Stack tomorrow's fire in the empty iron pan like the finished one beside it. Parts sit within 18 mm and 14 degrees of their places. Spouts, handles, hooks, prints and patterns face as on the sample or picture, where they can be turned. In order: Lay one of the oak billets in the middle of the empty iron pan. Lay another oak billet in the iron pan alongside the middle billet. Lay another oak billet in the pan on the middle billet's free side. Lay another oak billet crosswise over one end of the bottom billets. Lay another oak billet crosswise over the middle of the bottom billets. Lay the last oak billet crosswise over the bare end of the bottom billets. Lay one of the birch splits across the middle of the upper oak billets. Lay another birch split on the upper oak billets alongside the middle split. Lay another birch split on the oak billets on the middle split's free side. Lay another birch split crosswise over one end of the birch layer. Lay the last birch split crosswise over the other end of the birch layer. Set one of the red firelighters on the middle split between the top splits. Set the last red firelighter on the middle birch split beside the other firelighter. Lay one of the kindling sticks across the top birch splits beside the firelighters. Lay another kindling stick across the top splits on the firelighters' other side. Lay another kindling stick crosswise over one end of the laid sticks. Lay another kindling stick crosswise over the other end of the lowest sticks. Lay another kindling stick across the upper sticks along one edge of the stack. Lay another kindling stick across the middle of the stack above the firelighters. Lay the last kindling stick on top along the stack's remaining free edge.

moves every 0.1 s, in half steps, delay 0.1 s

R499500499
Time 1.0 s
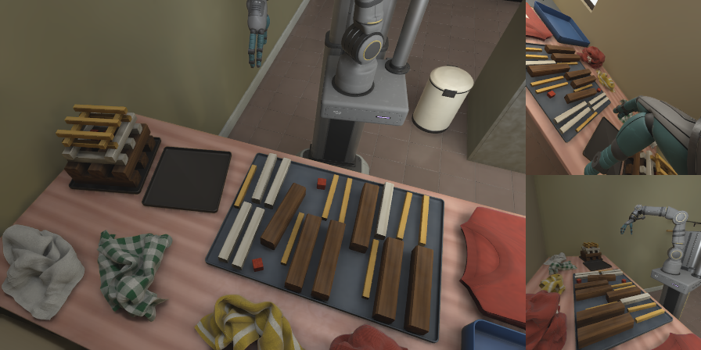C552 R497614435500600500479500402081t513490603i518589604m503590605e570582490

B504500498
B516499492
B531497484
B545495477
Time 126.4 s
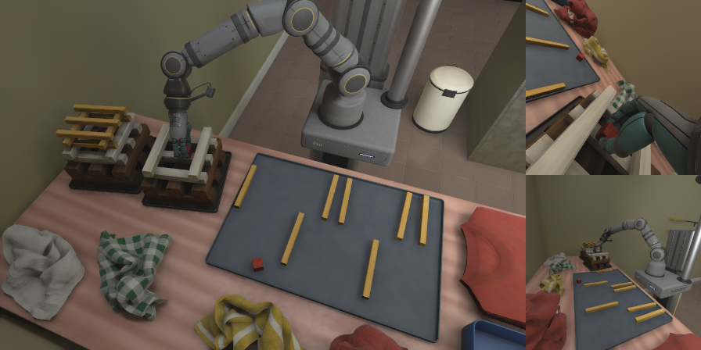C552 R445663399500600500485500401020t513522604i517555605m503555605e519597446

Rt500499500i500502500m500502500
Rt500498500i500503500m500503500
Rt500495500i500506500m500507500
Rt500495500
Ri500503500m500504500
Rm500501500
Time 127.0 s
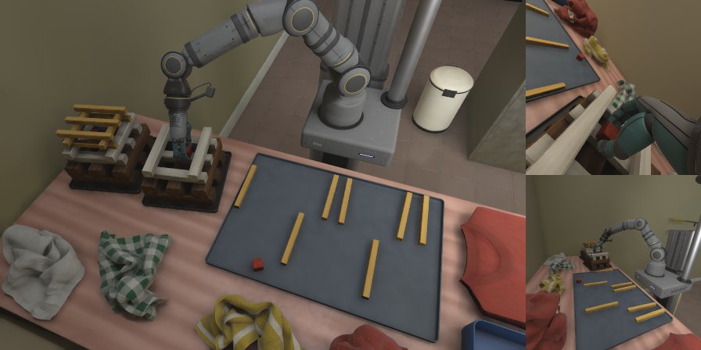C552 R445663399500600500485500401032t513518604i517562605m503562605e519597446

R498490499
R500476497
R506448489500498500500
R517422478500496500500t500499500
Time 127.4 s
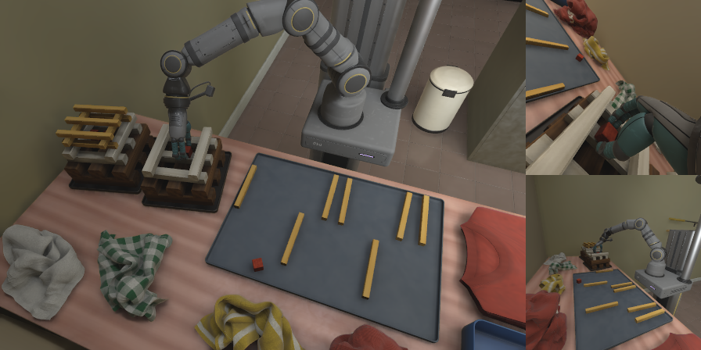C552 R445662399500600500485500401034t513516604i517562605m503563605e519596446

R534424448500492500500
R555446418500486500500i500501500
R570482395500484500500
R577508385500482500500
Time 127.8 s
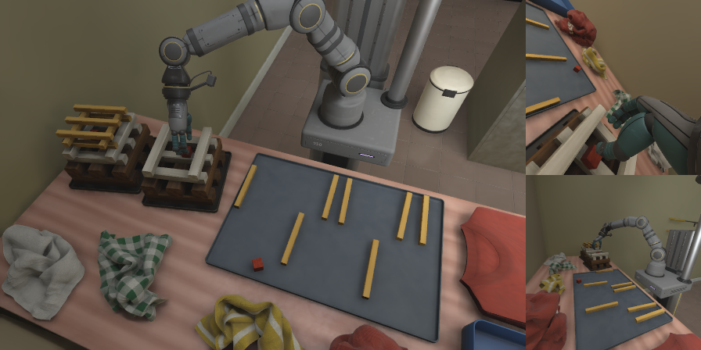C552 R450650392500600500489500401035t512516604i517563605m503563605e523594444

R580530382500482500500
R578540384500482500500
R577548385500482500500
R576552387500482500500
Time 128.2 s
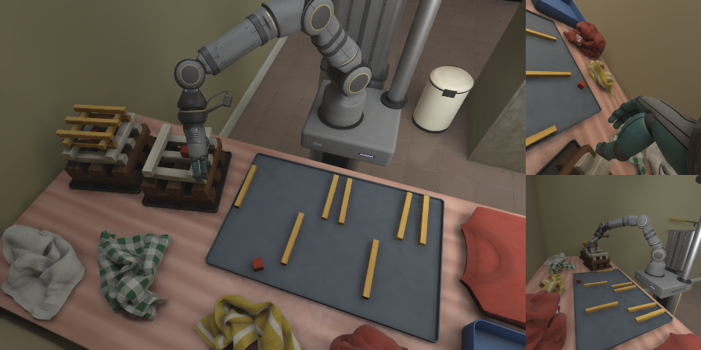C552 R463654373500600500499500400035t512516604i517563605m503563605e526593439

R575556389498482499500
R574558390498482499500
R574558390500484500500
R575560391500484500500
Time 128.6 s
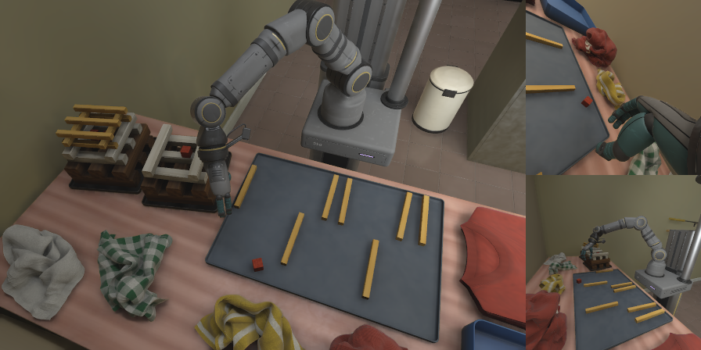C552 R476663354500600500510500400035t512516604i517563605m503563605e525597431

R569564399500484500500
R562566409497486500500
R544560433497490500500
R529550459
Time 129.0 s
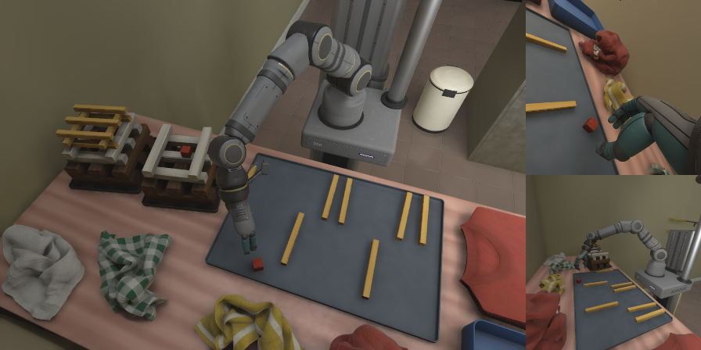C552 R488674336500600501519501402035t512516604i517563605m503563605e524604421

R513534483500498500500
hold
hold
hold
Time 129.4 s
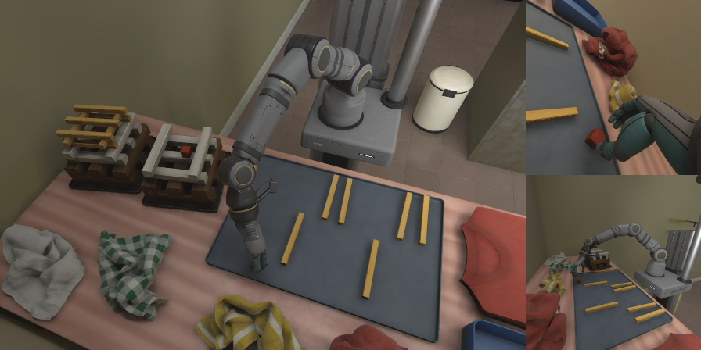C552 R492681331500600500522500402035t512516604i517563605m503563605e523607417

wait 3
R497500500
hold
hold
R499498502
hold
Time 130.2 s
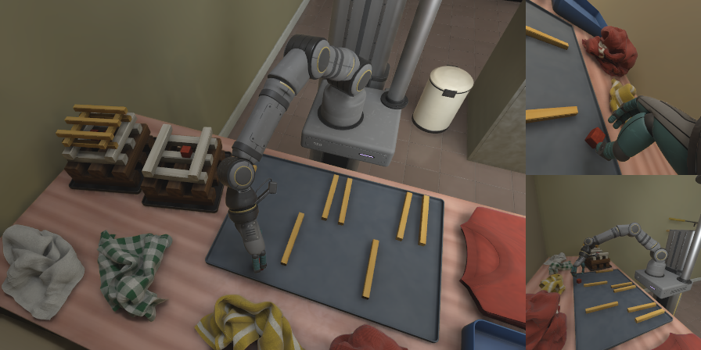C552 R492681331500600500522500402035t512516604i517563605m503563605e523608417

hold
R500508497
R498518493500498500500
R498534493
R499542494
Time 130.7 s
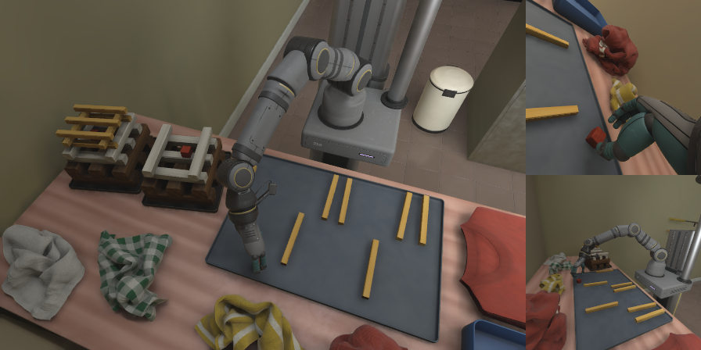C552 R491683330500600500522500402035t512516604i517563605m503563605e523608417

R500538497
R498528499t500503500i500498500m500497500
R500516500t500505500i500495500m500495500
R500508500m500495500
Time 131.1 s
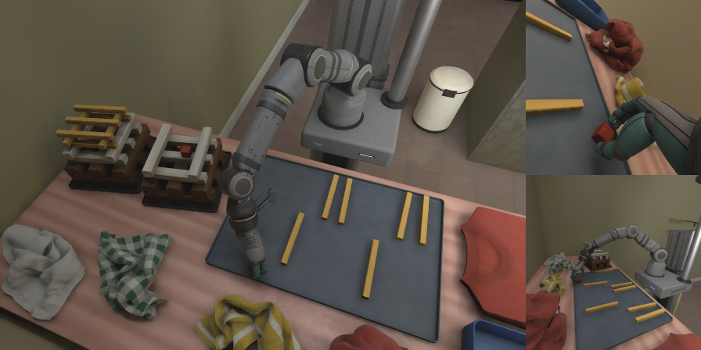C552 R491689330500600500522500403033t513517604i517562605m503562605e521611415

Rt500504500i500496500m500494500
Rt500504500i500496500
Ri500496500m500497500
Rt500499500i501500500
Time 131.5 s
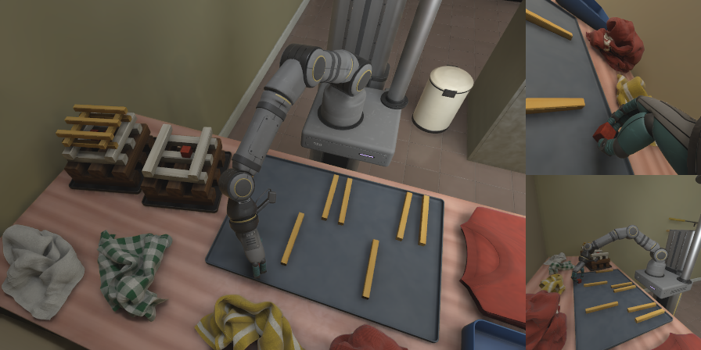C552 R491689330500600500522500403023t513521604i517557605m503556606e521612415

Rt501513497i500493498m500495498
Rt503526490i500484494m501491496
Rt503531486i499481492m501489495
Rt503528488i499482493
